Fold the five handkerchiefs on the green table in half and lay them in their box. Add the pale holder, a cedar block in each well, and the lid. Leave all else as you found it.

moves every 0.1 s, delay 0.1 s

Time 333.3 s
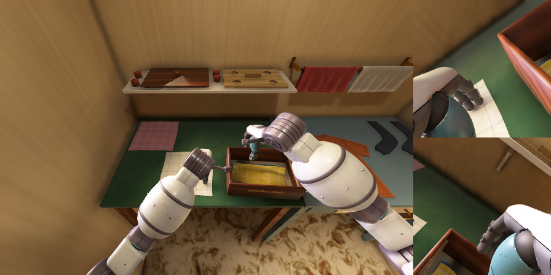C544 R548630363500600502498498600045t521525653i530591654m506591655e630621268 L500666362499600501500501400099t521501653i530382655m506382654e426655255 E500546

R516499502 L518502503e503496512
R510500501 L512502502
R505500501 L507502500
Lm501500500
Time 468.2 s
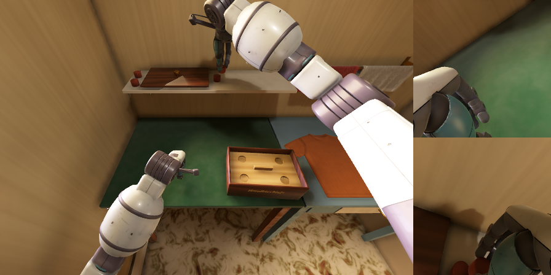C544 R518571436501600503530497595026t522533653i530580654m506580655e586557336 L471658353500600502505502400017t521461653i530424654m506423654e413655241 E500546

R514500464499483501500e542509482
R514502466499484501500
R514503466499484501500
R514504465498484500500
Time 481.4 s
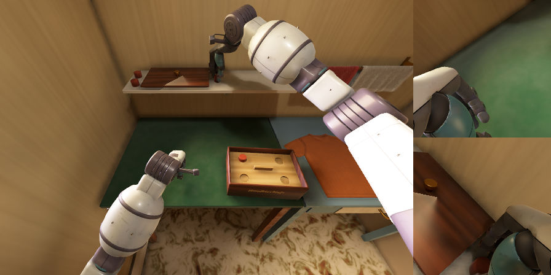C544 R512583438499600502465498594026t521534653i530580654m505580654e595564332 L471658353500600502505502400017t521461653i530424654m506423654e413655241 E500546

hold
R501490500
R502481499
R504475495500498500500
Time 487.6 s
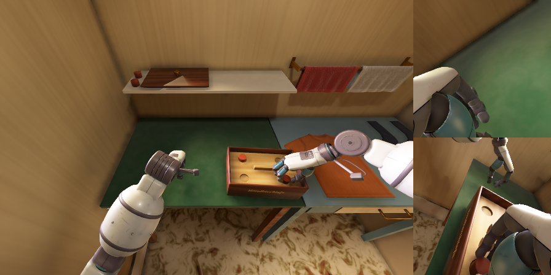C544 R583647339498600501403498522029t521532653i530581655m506581655e668567244 L471658353500600502505502400017t521461653i530424654m506423654e413655241 E500546

Ri500501500m500502500
Rt500495500i500505500m500506500
Ri500506500
Rt500497500m500503500
Rt500501500i500502500
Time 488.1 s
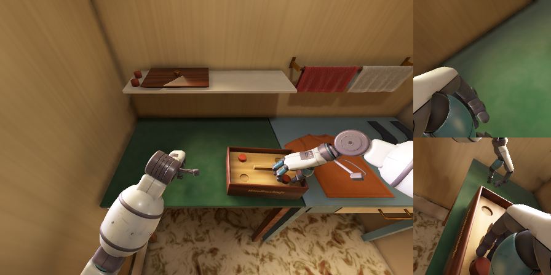C544 R583647339498600501403498522037t521528653i530585655m506587655e668567244 L471658353500600502505502400017t521461653i530424654m506423654e413655241 E500546

hold
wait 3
R500492500
R500485500
R500480500
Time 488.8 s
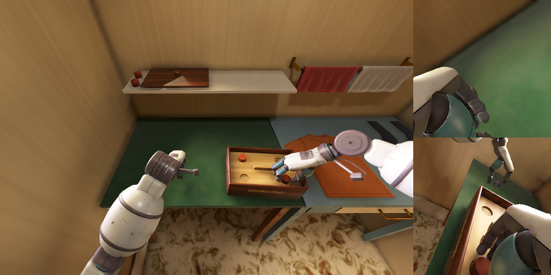C544 R583646339498600501403498522038t521529653i530587655m506587655e668567244 L471658353500600502505502400017t521461653i530424654m506423654e413655241 E500546

R500481500
R500480500
R500482500499501500500
R500489500
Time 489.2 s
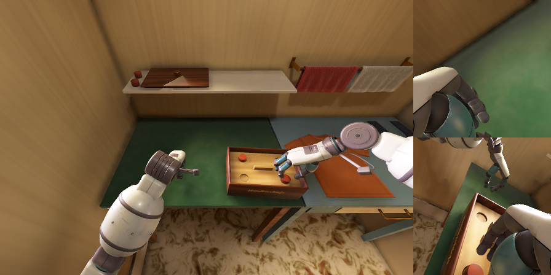C544 R583638339498600501403498522038t521529653i530587655m506587655e669564244 L471658353500600502505502400017t521461653i530424654m506423654e413655241 E500546

R500496500500500500500
hold
hold
B501500500
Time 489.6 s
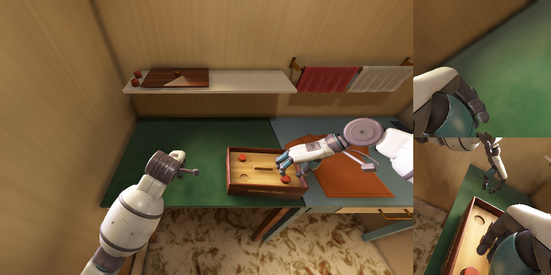C544 R583635339498600501403498523038t521529653i530587655m506587655e669563243 L471658353500600502505502400017t521461653i530424654m506423654e413655241 E500546

B510500500
B525500500
B541500500
B550500500
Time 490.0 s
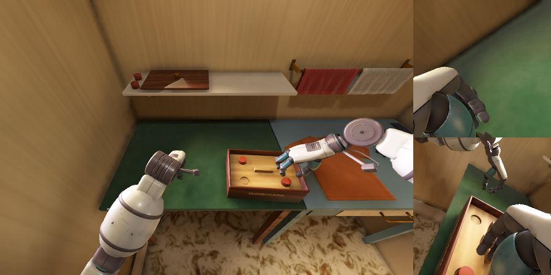C544 R583634340498600501403498523038t521529653i530587655m506587655e669563244 L471658354500600503505503400017t521461653i530424654m506423654e413655241 E500546

B550500500
B541500500
B525500500
hold
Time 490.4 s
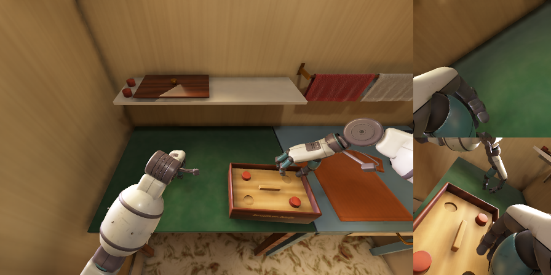C545 R583636338498600500403498523038t521529653i530587655m506587655e669563240 L471659352500600501505501400017t521461653i530424654m506423654e413655237 E500546

hold
hold
hold
hold
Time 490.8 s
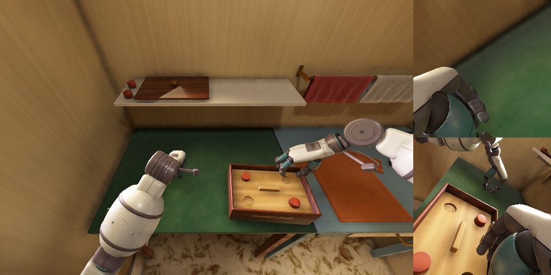C544 R583635339498600501403498523038t521529653i530587655m506587655e669563245 L471658353500600502505502400017t521461653i530424654m506423654e413655242 E500546

hold
hold
R500499499
hold
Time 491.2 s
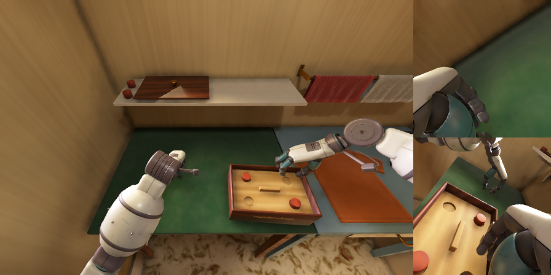C544 R583635339498600500403498523038t521529653i530587655m506587655e669563243 L471658353500600502505502400017t521461653i530424654m506423654e413655241 E500546

hold
R496492503500501500500
R492483505500502500500
R486472508500503500500
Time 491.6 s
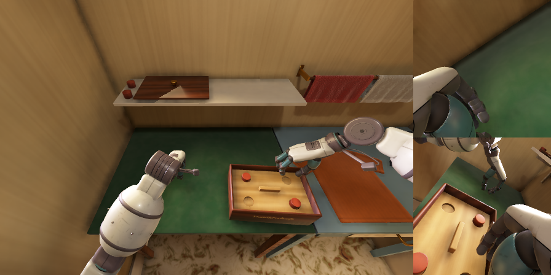C544 R582633340498600500403498524038t521529653i530587655m506587655e669563243 L471658353500600502505502400017t521461653i530424654m506423654e413655241 E500546

R482466509500504500500t500499500m500501500
R477461510500506500500t500496500i500504500m500504500
R474459510500507500500t500493500i500506500m500506500
R471458509500508500500
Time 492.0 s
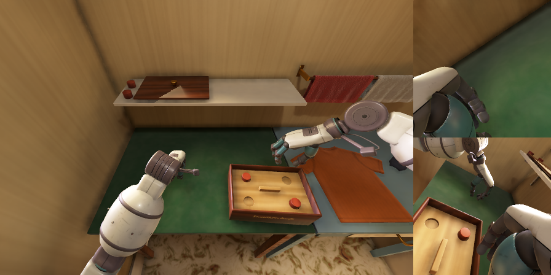C544 R574619343498600501405498530042t521527653i530589655m506589655e668564248 L471658353500600502505502400017t521461653i530424654m506423654e413655241 E500546

R470459509500509500500
R468461509500510500500
R467462509500510500500e489505530
R465465511500510500500
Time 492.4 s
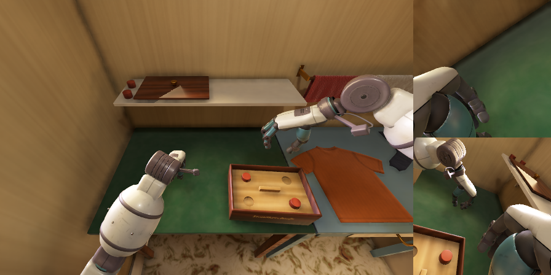C544 R562603347498600501409498542050t521522653i530593655m506593655e665567257 L471658353500600502505502400017t521461653i530424654m506423654e413655241 E500546

R463466512500509500500
R461468513500509500500
R460467513501510500500
R459468514501510500500
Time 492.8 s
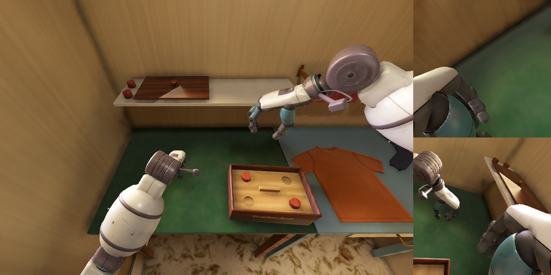C544 R547589352499600501416498554050t521522653i530593655m506593655e658570272 L471658353500600502505502400017t521461653i530424654m506423654e413655241 E500546

R458470514501510500500
R456473515500510500500e467497549
R455475515500509500500
R455479516500509500500
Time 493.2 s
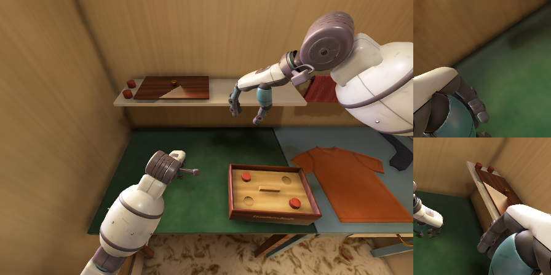C544 R529577357499600501424499565050t521522653i530593655m506593655e645571292 L471658353500600502505502400017t521461653i530424654m506423654e413655241 E500546

R455484515501509500500
R455489514501508500500
R454492513501508500500
R452494513501507500500
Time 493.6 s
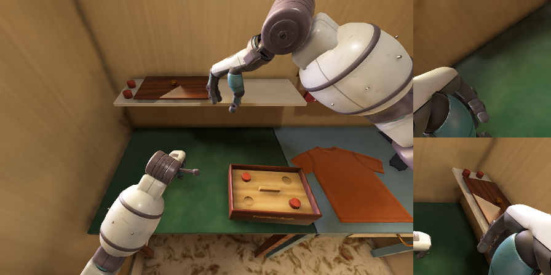C544 R511571363499600501433499574050t521522653i530593655m506593655e629569310 L471659353500600502505502400017t521461653i530424654m506423654e413655241 E500546

R451495513501507500500
R450496513501507500500e455492530
R450497512501507500500e454491528
R450496512501507500500e452491526
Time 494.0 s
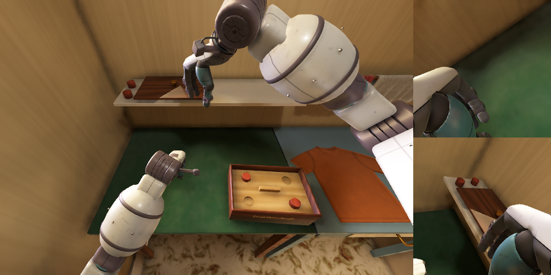C544 R491569369499600501441499581050t521522653i530593655m506593655e611567324 L471659353500600502505502400017t521461653i530424654m506423654e413655241 E500546

R449497512501507500500e451493523
R448497513501506500500e450491521
R449498513501506500500e450491518
R450499514501506500500e451492515
